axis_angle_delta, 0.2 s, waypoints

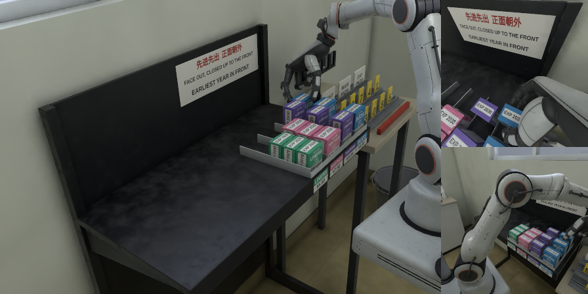R 600 -129 84, -36 41 -84, 93 26 -27, 61, tips 21 25 177, 34 107 179, 9 107 178, -14 58 94, -30 56 84. Base. Camera -262 942 651, 68 -55 -48, -66 -75 -8

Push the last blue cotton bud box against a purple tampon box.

position: 0.6 0.0 0.6; rotation: -0.79 0.54 0.28 17.6; gripper: 6.1; thumb: 0.0 0.0 0.0; index: 0.0 0.0 0.0; middle: 0.0 0.0 0.0; ring: 0.0 0.0 0.0; little: 0.1 0.0 -0.1
base: 0.0 0.0 0.0
